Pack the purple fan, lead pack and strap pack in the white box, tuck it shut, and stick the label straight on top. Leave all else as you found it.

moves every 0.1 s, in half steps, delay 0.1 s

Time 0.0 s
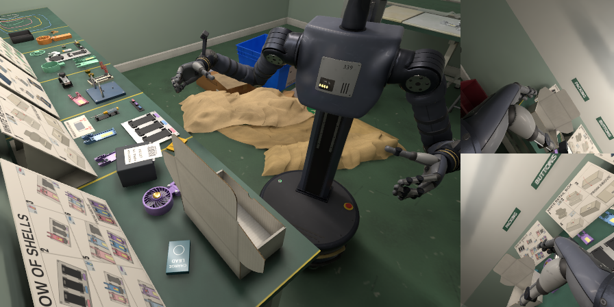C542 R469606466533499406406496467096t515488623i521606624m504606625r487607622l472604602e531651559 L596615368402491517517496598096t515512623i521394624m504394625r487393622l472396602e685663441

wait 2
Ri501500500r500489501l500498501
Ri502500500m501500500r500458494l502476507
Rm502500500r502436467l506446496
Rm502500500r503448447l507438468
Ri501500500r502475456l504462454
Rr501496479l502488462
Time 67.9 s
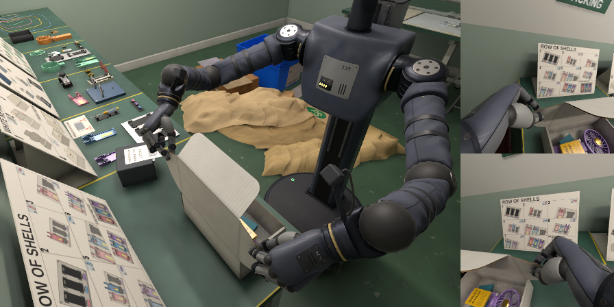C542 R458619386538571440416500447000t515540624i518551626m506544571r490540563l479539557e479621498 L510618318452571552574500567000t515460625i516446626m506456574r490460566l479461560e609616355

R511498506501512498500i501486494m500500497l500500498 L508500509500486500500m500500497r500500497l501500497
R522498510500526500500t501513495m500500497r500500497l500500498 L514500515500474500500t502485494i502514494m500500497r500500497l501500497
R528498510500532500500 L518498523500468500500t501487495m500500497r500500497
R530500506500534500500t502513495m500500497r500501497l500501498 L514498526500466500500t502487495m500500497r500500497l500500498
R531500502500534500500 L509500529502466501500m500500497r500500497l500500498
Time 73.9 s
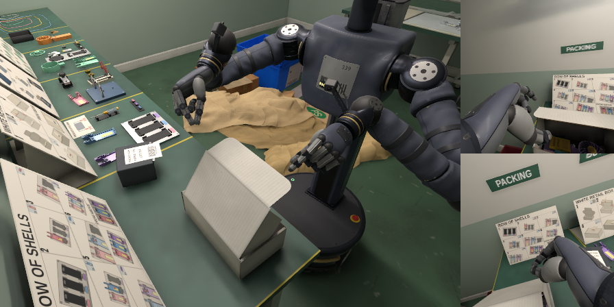C542 R477592387516563424402502481000t515541625i517553626m507544574r490541565l479539559e480616487 L534606362425563482525552582049t515497624i515410625m506456574r490459566l478461559e638627356

R478580429516452497500t501505499i501495499m500500497l501500497 L411460525455524476500e418452487
R482596437515458499500t501504499m500500497r500500497l501501497 L411464520459524478500e425446491
R486600442513462498500m500500497r500500497l500501498 L425478515468518483500
R490594450511466498500t500504498r500501498 L446494509477514488500
R496582463511474499500 L473514504487508494500
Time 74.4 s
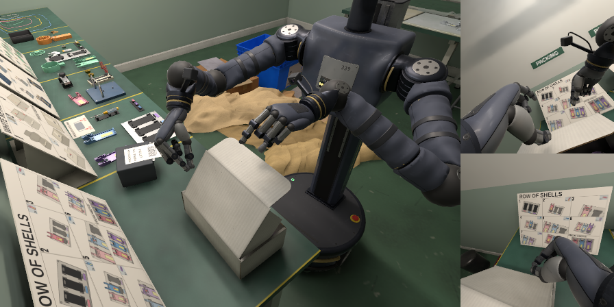C542 R472615368549573452422512439000t515541625i517552626m507544569r490541561l479540555e484616477 L510597369435570470554570547049t515497624i515410625m506456574r490459566l478460559e617616353

R505566479508482501500 L491526501
R515548499504490499500 L500520500500500500500
R521532513
R513518513i501496499
hold
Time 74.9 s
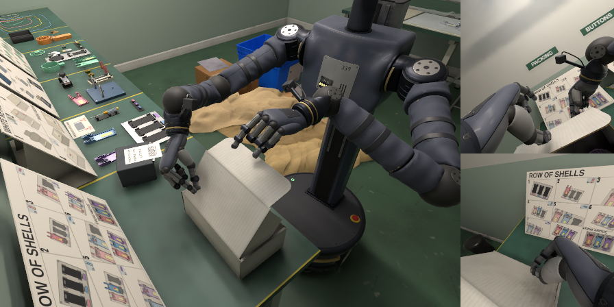C542 R475628366555575462430516431000t515541624i517552626m507544568r490541560l479540555e487619473 L508600369436570469556571543049t515497624i515410625m506456574r490459566l478460559e615617354

hold
Rt500504499
R502500501 L501502503
R505502504 L504512506497500501500
R506504506500498500500t500504498 L510524508497502503500
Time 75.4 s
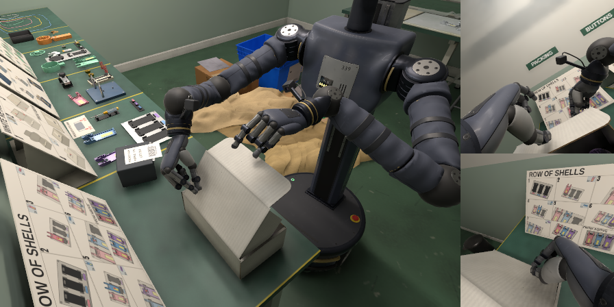C542 R476629366555574462430516431000t515540624i518551626m507544568r490541560l479540555e487620474 L508601369436570469556571543049t515497624i515410625m506456574r490459566l478460559e615617354

R508506507i500497499 L512530508
R510506508 L512532508499500504500
R508508507501500503500 L511532510497500503500
R508506507 L511532510497500501500e518516504
R508504507 L512530508497500501500e518514504
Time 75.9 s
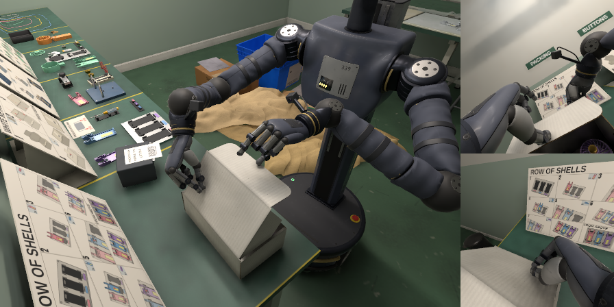C542 R478631368554575463430516430000t515540624i517551625m507544568r490541560l479540555e487623476 L511609372434567468555573541048t515496624i515410625m506456574r490459566l478460559e620623355

R506504506 L510528508497500503500e515518505
R505504504t500504499 L503530503496500505500e514522507
Ri500499499 L499534497496500507500e516526510
R502502501 L495536496495500509500t499501500e515528512
R504502501 L493534496495500509500
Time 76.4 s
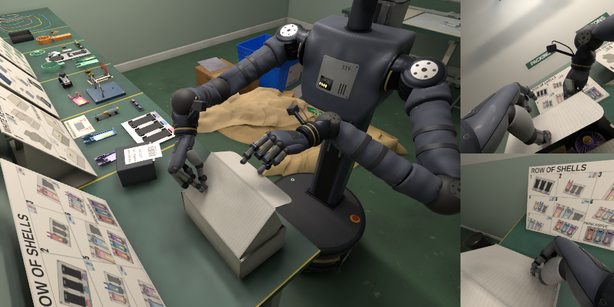C542 R479632369554575463430516430000t515539624i517550625m507544568r490541560l479540555e487624477 L512618372431563465551577538048t515496624i515410625m506456574r490459566l478461559e624629357

Rt500503499 L490532492494500506500
R501502503i501500500m500500501r500500501l500500501 L487530489494500506500
L483528488496500507500
R502502501r500499501 L482526485496500505500
R502502501m500500501 L480522485497500503500
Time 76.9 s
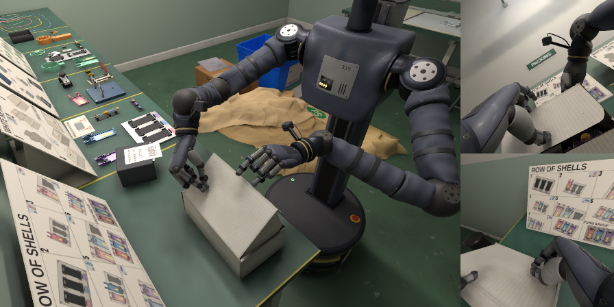C542 R480632370554575463430516430000t515539624i518550625m507544569r490541561l478540556e487624478 L509625370427557462546582534049t515497624i515410625m506456574r490459566l478460559e626635360

R501504503i500501500 L480518485
R506510506 L490522492503500499500
R513518511 L502524501506500494500t500499501e503498499
R514518509 L505516504
R511516506t499504498i500497499 L502504501501500498500
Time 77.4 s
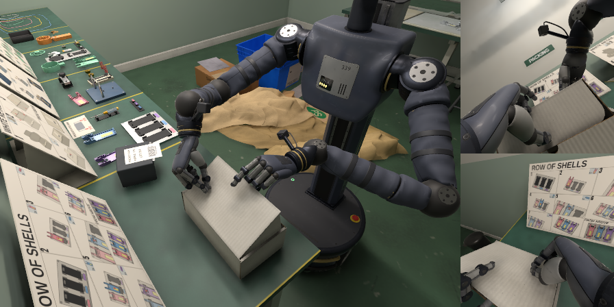C542 R481634371554575462430515430000t515540624i518551625m507544570r490541562l478540556e487626480 L506631368428559463547581536051t514499624i515410625m506456574r490459566l478460559e626637361

R509514505t500508496i502492496m500500498r500501499l501500499 Lt501496500
R507514504t500507496i502493496m500500497r500500497l501501498 L502498501501500498500t501495500
Rt499500499i500500499m500500497r500500497 L511500510508500488500t501494500
Rm500500497r500501498l500501498 L523504519516500478500t500494500
Rt498499500i498500500m500500499r500501500l500500499 L522514516519500477500t500497500
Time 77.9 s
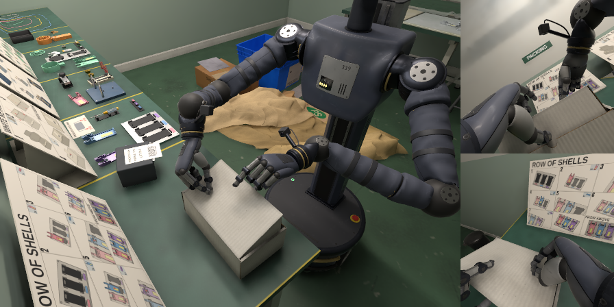C542 R483636372554575462430515430000t516542622i519553625m507544567r490541559l479541554e487628481 L508632370432565466553575539048t516496625i515410625m506456574r490459566l478460559e626636360

Rt499503499i501494498m500500501l500500501 L514524509518500479500t499501500
R502504501t499508496i502488495m500501500r499500500l500499500 L505528504515500480500
R502502501i502488495m500501498r500501498l500500499 L503528503513500481500t500502500e492486493
R500488500t499505498i500493497m500500497l500501498 L508524507512500485500
R497470503t499497501i497501501m500500497r500501497l500501498 L514520509511500487500t500501500
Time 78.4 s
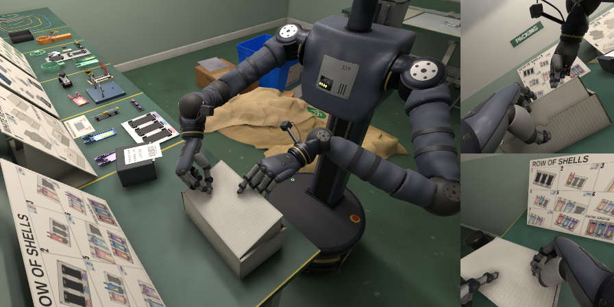C542 R483637372554575463430516430000t515543621i522551625m507545565r490542558l478541553e487628481 L512639372446581477565558549048t515496625i515409625m506456574r490459566l478460559e625632358

R488462515t498489502i496506502m500499510r500498508l501498507 L515520512508500488500
R478466528t499490502 L512516508505500491500
R471470536t500494501i499502500 L508514507504500493500i500503501
R471472541t500497501i499499500l500500502e481484530 L506514506504500495500i500504501
R469472542i499498500 L504514506
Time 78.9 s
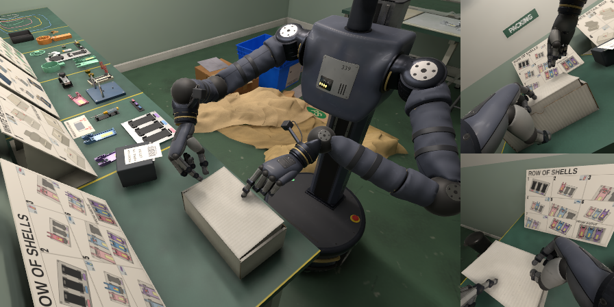C542 R478628379554575463430516430001t514533623i518556626m507544574r490540565l479539559e484625484 L515644375453587482570549553050t515497625i515407625m506456574r490459566l478461559e625631358

R469474540t500496501 L503516503501500498500i500505500
R476478534t501503499i501493497m500500499l500500499 L502516501
R480484527t502510497i502487495m500500497r500500497l500500498 L502514501
R488490515t502514496i502486494l501500497 L500508500
Rm500500497r500500497 L500504500
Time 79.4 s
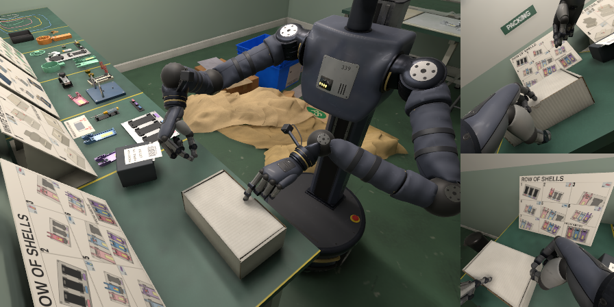C542 R471622388554575462430516430000t515536622i518547624m507544573r490540564l479539558e481622491 L516648375454587483570548553048t515497625i515411625m506456574r490459566l478460559e626633359

Rt500501500i499500500m500500497r500500497l501501497
Rt500498501i499503501m500500497r500500497
Rm500500497l500501498
R497500508498500506500t501498501i500502501 L503490503i500502500
R494498523497504516500t501495501i499508502m500500501r500500502l500500502 L510466508
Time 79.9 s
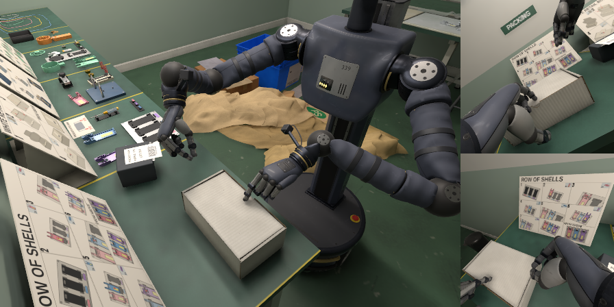C542 R471622388554576463430515430000t514535623i517549625m507544568r490540560l479540554e481622492 L516648375454587483570548553048t515497625i515410625m506456574r490459566l478460559e626633359

R490496541494508530500t500491501i498516501m500500505r500500504l500500503 L520446503502500501500i500500501e503470484
R486496559490508543500t500490500i498518500m500500506l500500503 L534442488506498502500i500498500
R485496569491512550500t500493500r500501503l500500503 L548450464510496501500
R484496571493516552500r500500502 L564464435514494503500
R487498568495520551500r500500502 L576474414518492504500
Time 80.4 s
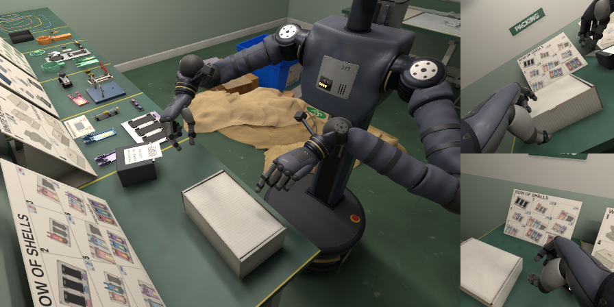C542 R466621402520586454424484437016t515525624i515568625m507544574r490541564l479540558e479625508 L525635371453587487569545557048t515497625i515410625m506456574r490459566l478460559e632626355

R489498564498524548500l500499501 L582476410521492505500e623444500
R488498559501530547500 L582474410521492505500e618436509
R488500555503534546500t500501500 L580476409520490505500e611434517
R486502552507538542500 L580476409519490506500e599438526
R488502549505540540500 L580476409519492506500
